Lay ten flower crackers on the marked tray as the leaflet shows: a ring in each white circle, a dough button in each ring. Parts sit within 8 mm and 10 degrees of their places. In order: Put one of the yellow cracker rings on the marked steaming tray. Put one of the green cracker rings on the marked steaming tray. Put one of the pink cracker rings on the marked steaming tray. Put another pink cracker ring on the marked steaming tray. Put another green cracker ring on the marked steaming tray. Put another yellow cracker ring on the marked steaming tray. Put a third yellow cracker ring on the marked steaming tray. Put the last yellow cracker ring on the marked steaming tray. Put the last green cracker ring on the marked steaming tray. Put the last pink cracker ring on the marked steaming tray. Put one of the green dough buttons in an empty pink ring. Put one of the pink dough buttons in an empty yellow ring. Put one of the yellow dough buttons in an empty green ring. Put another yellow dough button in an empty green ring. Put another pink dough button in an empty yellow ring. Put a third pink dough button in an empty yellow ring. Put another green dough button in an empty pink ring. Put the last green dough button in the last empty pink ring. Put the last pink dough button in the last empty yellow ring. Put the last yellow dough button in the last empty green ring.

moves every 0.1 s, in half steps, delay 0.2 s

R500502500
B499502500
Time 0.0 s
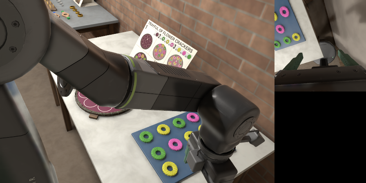C539 R542623316500600500527500404110e468515294

B497509500
B495518500
B492528500
B489536500
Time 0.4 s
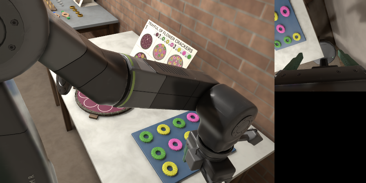C539 R541623319500600500527500404110e466515297

B486543500
B485550500
B483556499
B482561499
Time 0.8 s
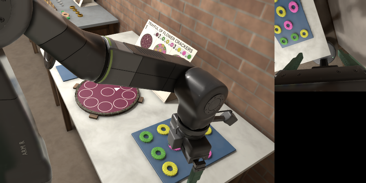C539 R530623334500600500527500404110e456515313

B480564500
B479566500
B479567500
B480567500
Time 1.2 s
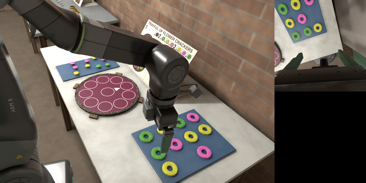C539 R515623358500600500527500404110e440515336

B480566500
B481563499
B482558500
B484553500
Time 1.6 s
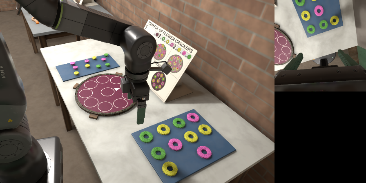C539 R499623383500600500527500404110e424515361

B486547500
B488540500
B490532500
B492523500
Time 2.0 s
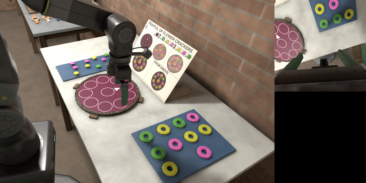C539 R488623401500600500527500404110e413515379

B495514500
hold
hold
hold
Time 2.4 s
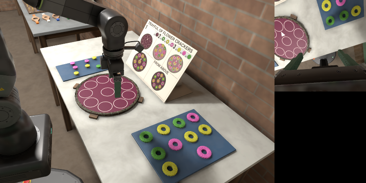C539 R484623407500600500527500404110e409515385

hold
R502504499500500500468
R511514500
R526526501
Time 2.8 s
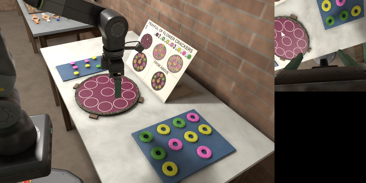C539 R484623407500600500527500404110e409515385

R547546499
R564564499
R573574500
R575576501
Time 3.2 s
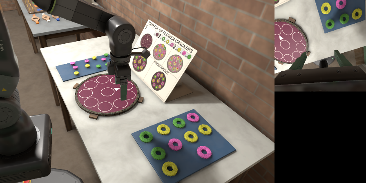C539 R493632407499600500527500404078e421518390

R577576499
R577576501
R577574501
R577574501
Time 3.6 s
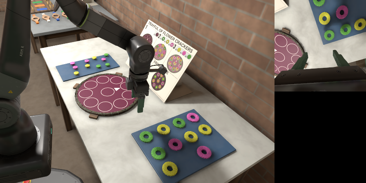C539 R510648407499600500527500404078e442527397

R578574498
R577572499
R570568499
R560560501
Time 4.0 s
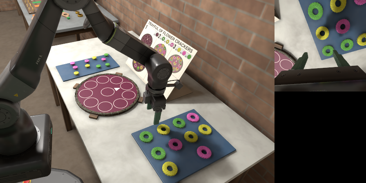C539 R526663407499600500527500404078e461540401

R539546500
R522530500
R508514499
hold
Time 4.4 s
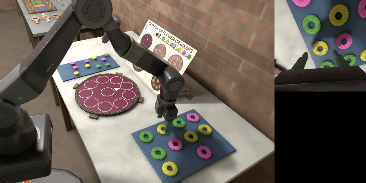C539 R536673407499600500527500404078e471549402

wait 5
R497502499
hold
hold
R498500501
R498510501
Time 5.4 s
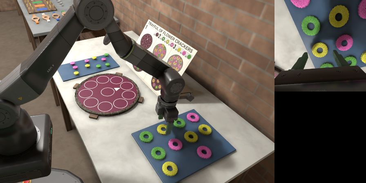C539 R536674407500600500527500404078e471550402

R501526502
R503534501
R503530501
R500520500499500498477
R498510501
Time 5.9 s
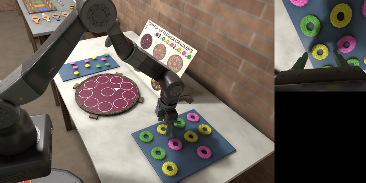C539 R536679407500600500527500404078e474553403

hold
hold
R499502498
hold
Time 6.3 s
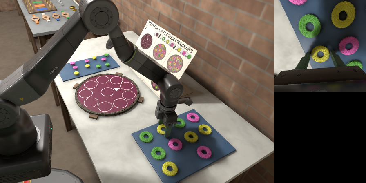C539 R536680407500600499527499404057e474554404

hold
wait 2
R498484501
R493464505
R477440517
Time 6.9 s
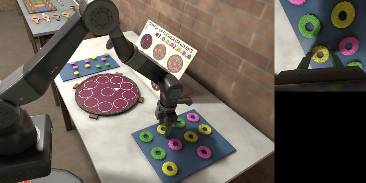C539 R536679407500600499527499404057e473553403

R458430531
R439438547
R426458558501500502500
R418476565
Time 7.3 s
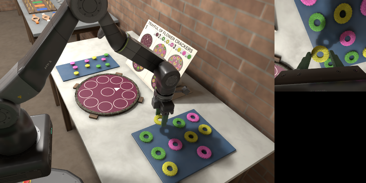C539 R529666413501600500527499404057e463543405

R416486566
R414492567
R414496567
R414498567
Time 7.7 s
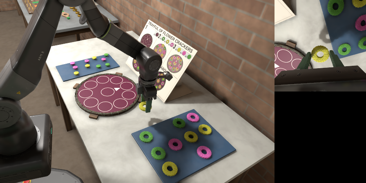C539 R511662428500600500527500404057e451536411

R416500566
R414500567
R414502567
R414504567
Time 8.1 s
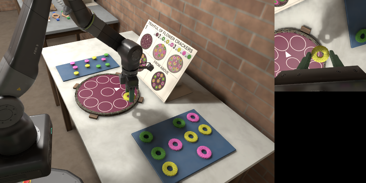C539 R493662442500600499527499404057e440532417

R416506566
R416506566
R416508566
R416510566
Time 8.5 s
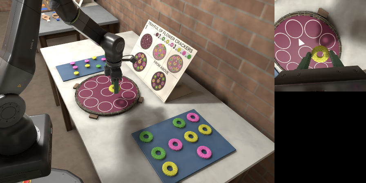C539 R475662457500600499527499404057e429531424

R416514566
R416518566
R419524563
R427534556
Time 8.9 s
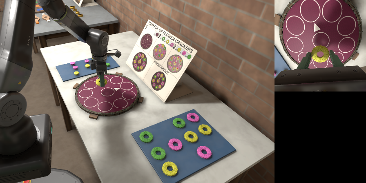C539 R457665471500600499527499404057e420532431

R441542546
R463538531
R480528516
R493516505
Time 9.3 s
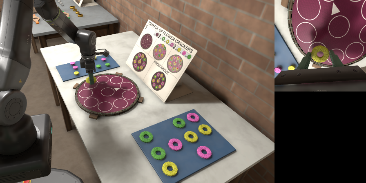C539 R444672481500600499527499404057e414537441

hold
hold
hold
hold
hold
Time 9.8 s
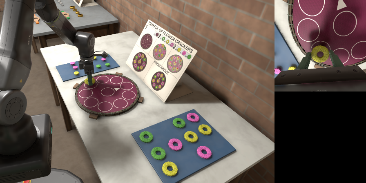C539 R443674482500600500527500404057e414538442

R501502497
hold
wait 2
R502512499
R504524499
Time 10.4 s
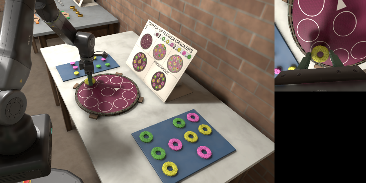C539 R444674482500600500527500404057e414538442

R504526499
R501520497500500500510
hold
hold
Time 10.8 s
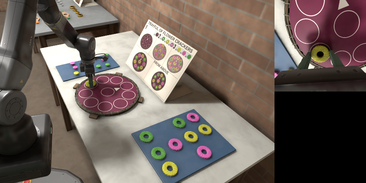C539 R444679482500600500527500404057e416540445

R500502500
hold
hold
hold
R501484497
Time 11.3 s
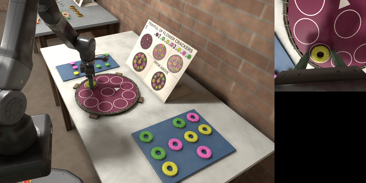C539 R444679482500600500527500404067e416541445

R505464492502500499511
R522442473
R538434453
R555444436
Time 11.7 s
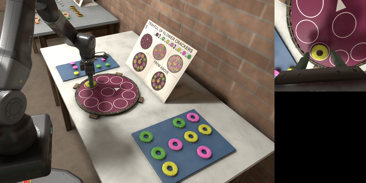C539 R446672479500600500527500404078e415536439

R565464424
R571482415
R572490415
R572496415
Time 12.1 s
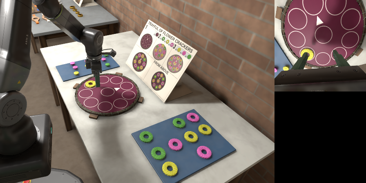C539 R459663464500600501527501404078e421529426

R572498415
R572500413
R572500415
R572502415
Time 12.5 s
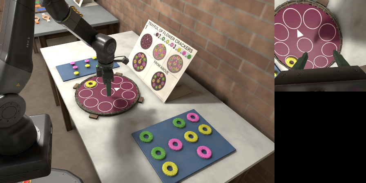C539 R474662446500600501527501404078e429528418

R574504414
R574506414
R572508415497500499500
R572510415
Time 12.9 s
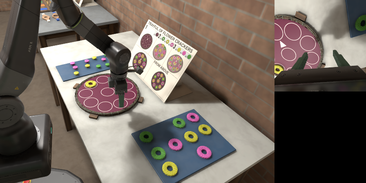C539 R490662428500600501527501404078e439529410

R572514415
R573518417
R570524420
R562534427
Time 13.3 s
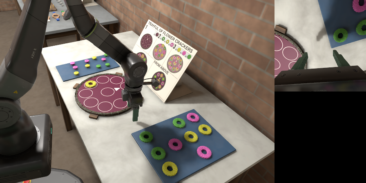C539 R505664410500600500527500404078e450532402

R551540438
R536536459
R519528478
R506516493
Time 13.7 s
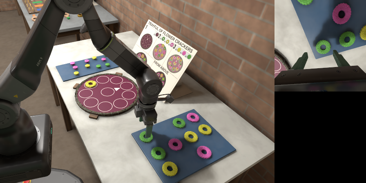C539 R516672397500600500527500404078e461539397

R501506497
hold
hold
R498518501
R498534501
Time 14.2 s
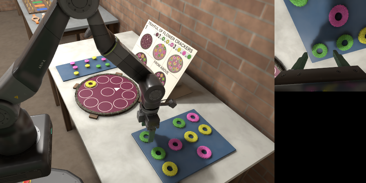C539 R517673396500600500527500404078e463540397

R498536501
R498526501500500500476
R498514501
R500506500
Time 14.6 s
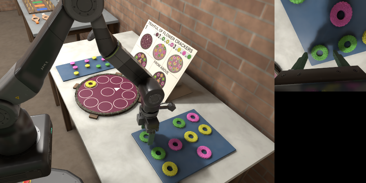C539 R517679396500600500527500404078e466544398

hold
hold
R498502501
hold
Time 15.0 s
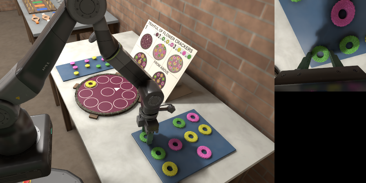C539 R517680396500600500527500404056e467544398

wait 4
R498502501
hold
hold
hold
R496484501
R494464507
R484440525
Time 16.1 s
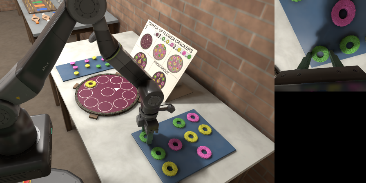C539 R517679396500600500527500404056e466544398

R469428548
R455438573
R447460586
R443480592
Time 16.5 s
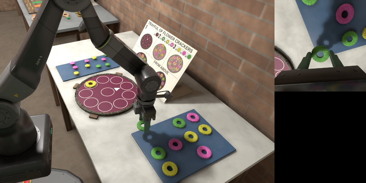C539 R511666406500600500527500404056e454535401

R442488595
R441494597
R441498597
R443500597
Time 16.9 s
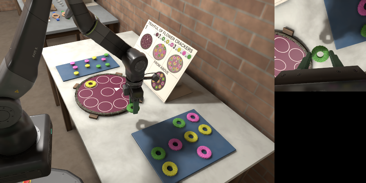C539 R499662426500600499527499404056e444531410

R443500597
R441500597
R441502597
R443506597
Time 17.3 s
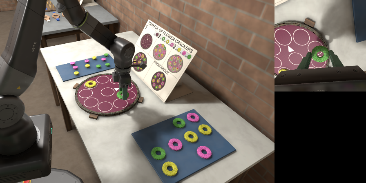C539 R487662447500600499527499404056e436531419

R442508595
R442510595
R440512596
R443520597
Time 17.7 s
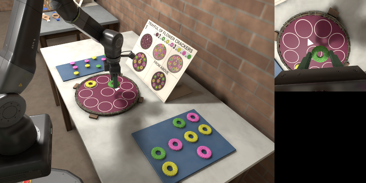C539 R474663468500600499527499404056e429534429

R444524594
R450534583
R457540568
R472540545
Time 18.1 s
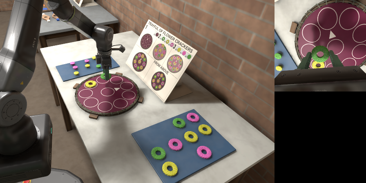C539 R463668488500600499527499404056e423540441

R485530523
R495516508
hold
hold
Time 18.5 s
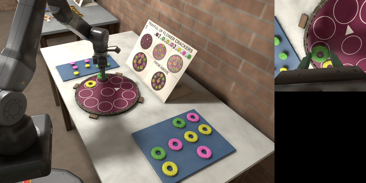C539 R458674494500600499527499404056e422545447

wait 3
R501500497
hold
R500502496
hold
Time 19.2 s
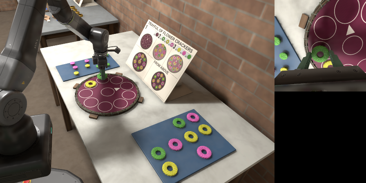C539 R459674494500600500527500404056e422545447

hold
R500512500
R500522500
R499526498
